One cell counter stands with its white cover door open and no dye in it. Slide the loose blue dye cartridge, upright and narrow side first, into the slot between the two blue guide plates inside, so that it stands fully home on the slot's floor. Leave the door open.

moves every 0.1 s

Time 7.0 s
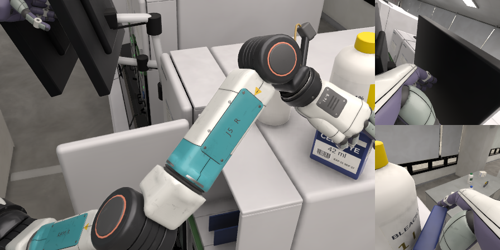C539 R570609380537582544576500435093t515490622i524604619m506605623r491531578l481532571e481621335 L419594471590543489488500401093t515510622i521397619m504395623r487394619l472398598e319628482

R500500500i500499500
Rt500502500m500499500
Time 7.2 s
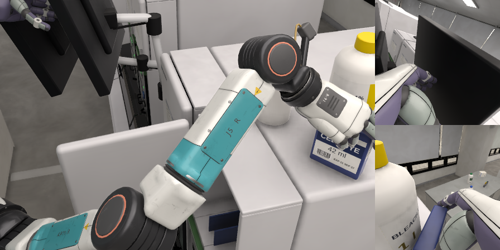C539 R570609380537582544576500435093t515490622i524604619m506605623r491531578l481532571e481621336 L419594471590543490488500401093t515510622i521397619m504395623r487394619l472398598e319628482

Rt500505500m500495500
hold
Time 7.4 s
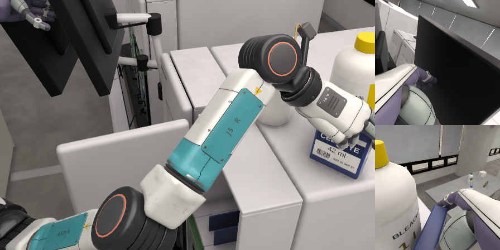C539 R571609381537582544576500435093t515492622i524604619m506603623r491531578l481532571e481621336 L419594471590543490488500401093t515510622i521397619m504395623r487394619l472398598e319628482

Rt500499500m500495500
Rt500501500i499499501m500499500
Rt500516502i499492503m500493501r500499498l501500498
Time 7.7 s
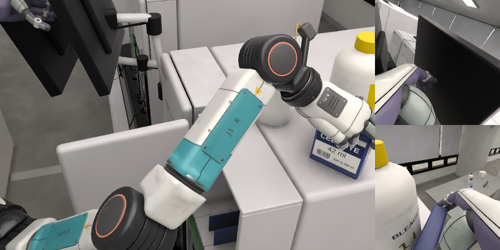C539 R571609380537582544576500435093t515491622i524604619m506600623r491531578l481532571e481621336 L419594471590543490488500401093t515510622i521397619m504395623r487394619l472398598e319628482

Rt501534501i499486504m500486501r500499496l502499496
Rt502544498i499480504m500480500r500499496
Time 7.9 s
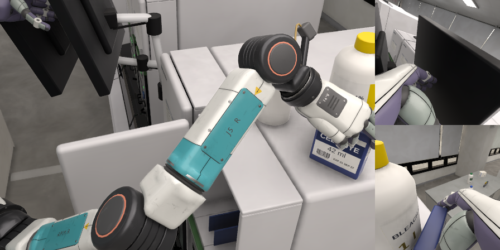C539 R570609380537582544576500435093t515494622i524602619m506600623r491531577l482532569e481621336 L419594471590543490488500401093t515510622i521397619m504395623r487394619l472398598e319628482

Rr500499496l502499496
Rm500480500r500499496l502499496
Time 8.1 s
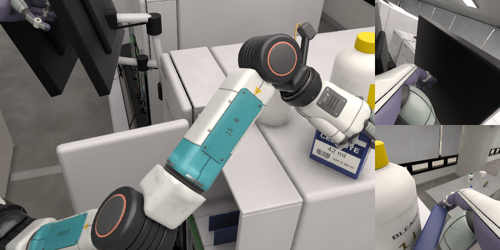C539 R570609380537582544576500435091t515494622i524602620m506599623r492530575l483531566e481621336 L419594471590543490488500401093t515510622i521397619m504395623r487394619l472398598e319628482

Rr500499496
Rr500499496l501499496
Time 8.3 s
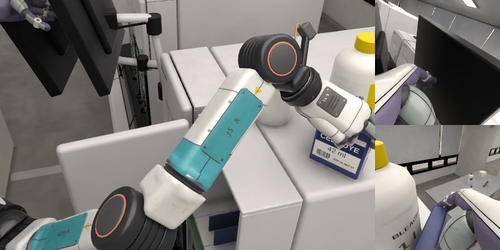C539 R570609380537582544576500435091t515494623i524602620m506599623r492529572l484530563e481621336 L419594471590543490488500401093t515510622i521397619m504395623r487394619l472398598e319628482

Rr500499496l501499496
hold
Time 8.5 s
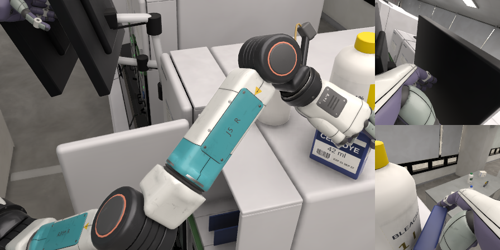C539 R570609380537582544576500435091t515494623i524602620m506599623r492529570l484530560e481621336 L419594471590543490488500401093t515510622i521397619m504395623r487394619l472398598e319628482

Rr500499496l500500498
hold
Rr500500496l500501499
R500499500
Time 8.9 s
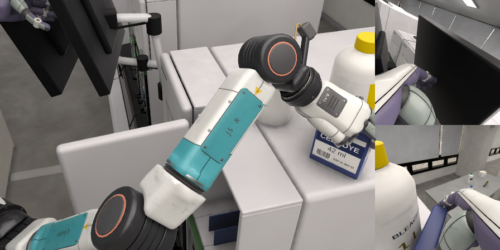C539 R570609380537582544576500435091t515494623i524602620m506599623r492528567l483530558e481621336 L419594471590543490488500401093t515510622i521397619m504395623r487394619l472398598e319628482

R498494499
R494489498500499500500r500500497l500501499
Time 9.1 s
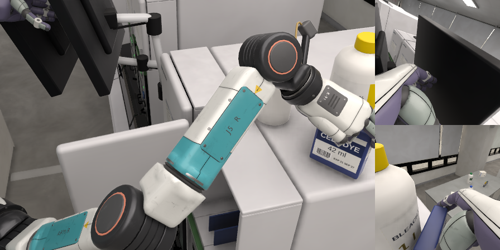C539 R570608380537582544576500435091t515494623i524602620m506599623r492528566l483530558e481620336 L419594471590543490488500401093t515510622i521397619m504395623r487394619l472398598e319628482

R483490500500495500500
R474494501500491500500
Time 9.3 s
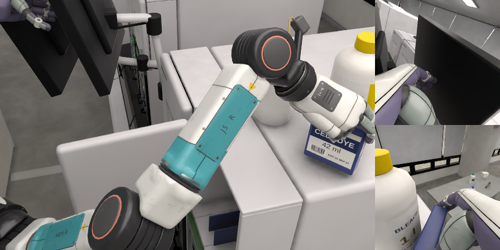C539 R566606381535582545579500439091t515494623i524602620m506599623r492528565l483531556e480620335 L419594471590543489488500401093t515510622i521397619m504395623r487394619l472398598e319628482

R471497501500490500500
R471499501500489500500
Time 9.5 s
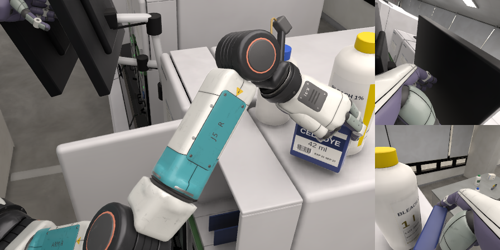C539 R559605381532582548584500445091t515494623i524602620m506599623r492528565l483531556e479621330 L419594471590543489488500401093t515510622i521397619m504395623r487394619l472398598e319628482

R471500502500489500500
R473500503500490500500
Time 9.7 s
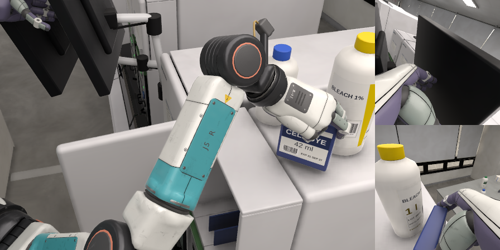C539 R554606381529582550587500451091t515494623i524602620m506599623r492528565l483531556e478624325 L419594471590543489488500401093t515510622i521397619m504395623r487394619l472398598e319628482

R477503502500492501500
R483506501500494501500
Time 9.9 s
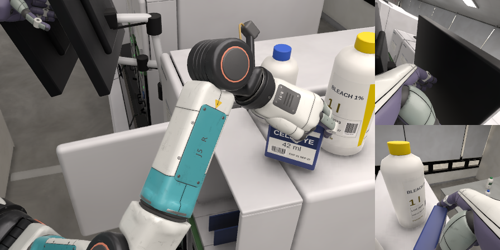C539 R549606382525582552590500456091t515494623i524602620m506599623r492528565l483531556e478627322 L419594471590543489488500401093t515510622i521397619m504395623r487394619l472398598e319628482

R491507500
R498507500500499500500
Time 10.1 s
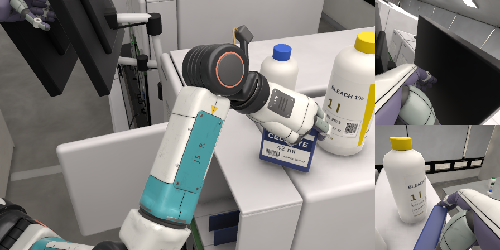C539 R547608382524582552591500458091t515494623i524602620m506599623r492528565l483531556e479629320 L419594471590543489488500401093t515510622i521397619m504395623r487394619l472398598e319628482

R500504500500499500500
hold
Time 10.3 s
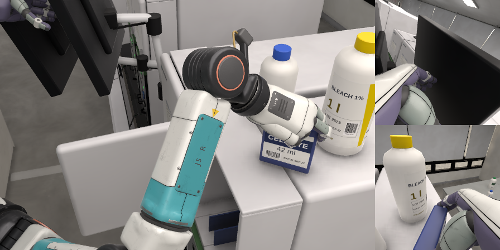C539 R547609382523582553591500459091t515494623i524602620m506599623r492528565l483531556e479630320 L419594471590543489488500401093t515510622i521397619m504395623r487394619l472398598e319628482

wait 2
Rt502532500i499487503m500484500
Rt501511501i500496501m500495500
Rt500499500i500499500m500501500r499500500
Ri500499500r500500499
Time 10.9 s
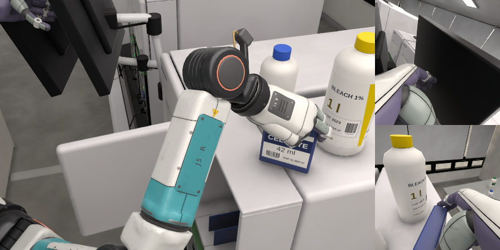C539 R547609382523582552591500459093t515492622i524603619m506600623r492528565l483531556e479630320 L419594471590543490488500401093t515510622i521397619m504395623r487394619l472398598e319628482

R499498500m500501500r501500500
R499491500r501500500
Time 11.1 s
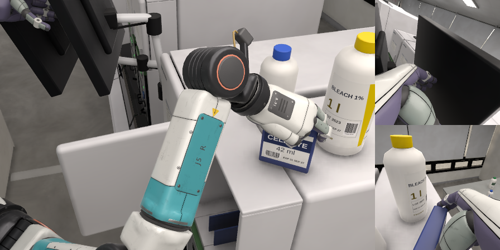C539 R547609382523582552591500459093t515492622i524602619m506601623r493528565l483531556e479630320 L419594471590543490488500401093t515510622i521397619m504395623r487394619l472398598e319628482

R499483500
R499477500498498499500r499500500
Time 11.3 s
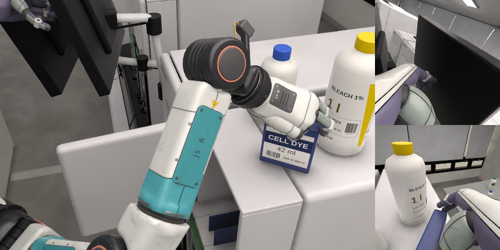C539 R547604382523582552592500460093t515492622i524601619m506602623r493528565l483531556e478627321 L419594471590543490489500401093t515510622i521397619m504395623r487394619l472398598e319628482

R498477501495496498500i499501500r498503513l499501514
R496483502492492497500t500504499i499498501
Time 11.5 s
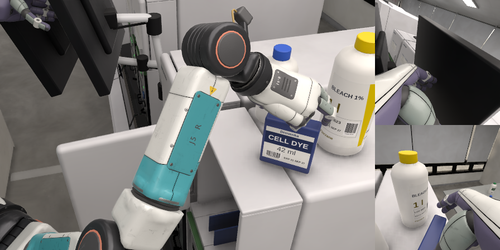C539 R546600382522584549593496464093t515493623i524602619m506601623r492529572l483531563e476622324 L419594471590542490489500401093t515510622i521397619m504395623r487394619l472398598e319628482

R495490503488489495500t500507499i500494502r499503510
R495494504486487494500t500509500i500491503
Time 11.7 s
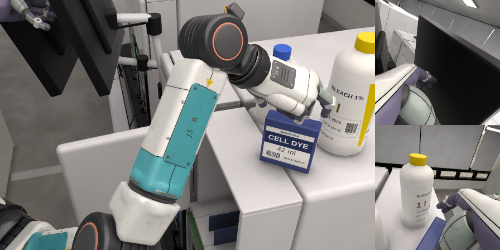C539 R545598383522587544595491470089t515497622i524600620m506601623r491531578l482532569e475620325 L419594471590543490489500401093t515510622i521397619m504395623r487394619l472398598e319628482

R494496504485486494500t500510500i500491502
R493498505484485494500t500511500i500491502
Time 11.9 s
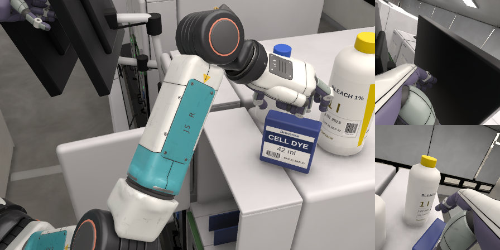C539 R544598384521591534597483485078t515504622i524592622m506601623r491532578l482532570e475619326 L419594471590543490488500401093t515510622i521397619m504395623r487394619l472398598e319628482

R493499505483484494500t500510500i500490501
R493499505482483494500t500504500m500495500
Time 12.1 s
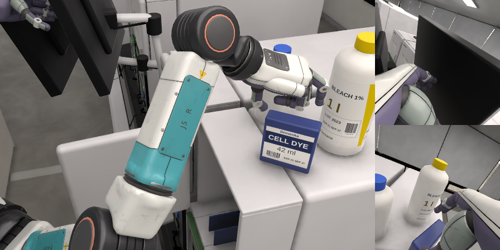C539 R543598384522594527598478496071t515509622i524588623m506601623r491532578l482532570e474619327 L419594471590543490488500401093t515510622i521397619m504395623r487394619l472398598e319628482

R493500505482483493500t501516499i499488501m500487501r500499496l501500498
R492500505482483493500t500496500i500501500m500498500r500500499l500501501
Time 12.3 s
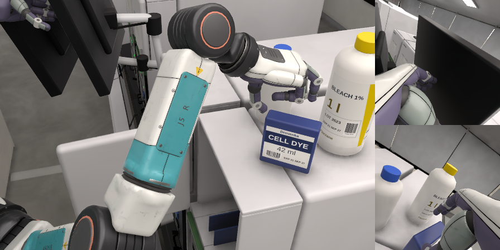C539 R541598385525596514595473517056t515516622i523580624m506594623r491531577l482532569e474618327 L419594471590543490488500401093t515510622i521397619m504395623r487394619l472398598e319628482

R492500505483484493500t500496500i500501500m500499500
R492500505483484493500t500494500i500504499m500498499r500500501
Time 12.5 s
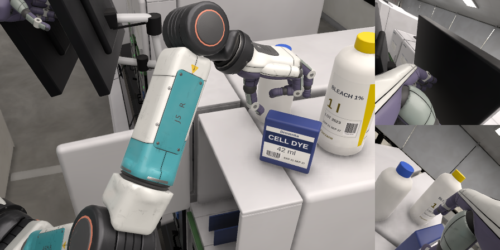C539 R539598386529596505590471532064t515510622i524583624m506596623r491532578l482532570e474618327 L419594471590543490488500401093t515510622i521397619m504395623r487394619l472398598e319628482

R492500505482483494500m500492500
R492501505482483494500t500502500i500500499m500490500
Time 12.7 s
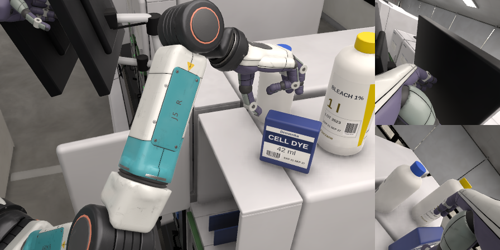C539 R538598387533594496584472547061t515511622i523584623m506590623r491532578l482533570e474618327 L419594471590543490488500401093t515510622i521397619m504395623r487394619l472398598e319628482

R492501505482483494500t500509499i500497500m500496500r500499499l501500500
R491501504483483493500t501524496i499488500m500491499r500499496l501499497
